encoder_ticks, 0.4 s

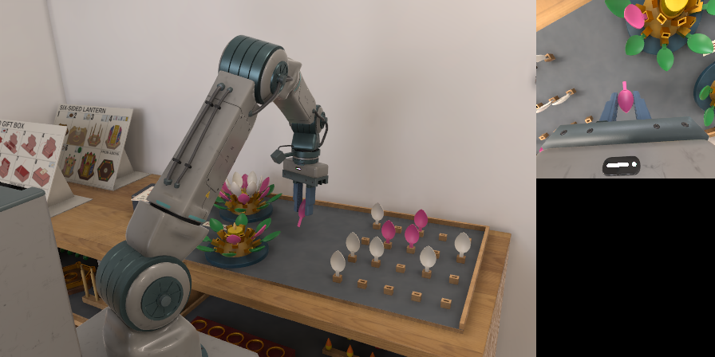R joints 19 36 26 90 -15 63 28, 594 2 103, -9 3 -100, 28 96 0, 26. Torso joints 462. Base. Camera -364 -496 568, 80 50 -33, 51 -86 -5
2260,2459,2349,3071,1879,2765,2365,26,462,0,0,2048

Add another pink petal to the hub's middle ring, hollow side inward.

2205,2490,2371,3048,1981,2867,2514,23,462,0,0,2048
